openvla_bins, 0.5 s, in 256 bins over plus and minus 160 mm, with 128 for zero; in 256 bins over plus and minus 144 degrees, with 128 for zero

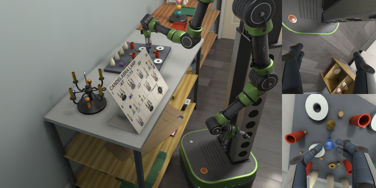R 52 -366 1972, 8 78 62, 12 61 -78, 34, tips 0 -26 146, 12 25 146, -12 25 146. L 550 281 1508, 45 65 61, 87 -46 -16, 126, tips 0 75 145, 12 -74 147, -12 -74 147. Base. Camera 1810, -7 -78 -62

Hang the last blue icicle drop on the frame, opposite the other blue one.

128 129 129 128 128 128 32 128 134 128 128 123 128 128 123 128 128 128 128 128 128 128 255 128 128 128 128 128 128 128 128 128 128 128 128
